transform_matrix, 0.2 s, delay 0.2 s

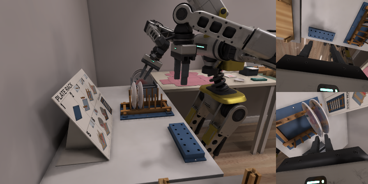R 435 -37 199, 51 -11 -85, 83 -18 52, 17. L 378 331 283, 0 0 -100, -8 -100 0, 61. Base. Camera 627 855 447, -16 -92 -35, -98 19 -3
right matrix: 0.209 0.834 0.510 0.435 0.978 -0.179 -0.107 -0.037 0.002 0.521 -0.853 0.199; gripper: 0.017
left matrix: 0.997 -0.081 0.005 0.378 -0.081 -0.997 -0.002 0.331 0.005 0.001 -1.000 0.283; gripper: 0.061
base: 0.000 0.000 0.000

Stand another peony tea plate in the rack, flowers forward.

right matrix: 0.595 0.695 0.404 0.422 0.804 -0.517 -0.294 -0.111 0.005 0.499 -0.866 0.199; gripper: 0.020
left matrix: 0.997 -0.081 0.005 0.378 -0.081 -0.997 -0.001 0.330 0.005 0.001 -1.000 0.283
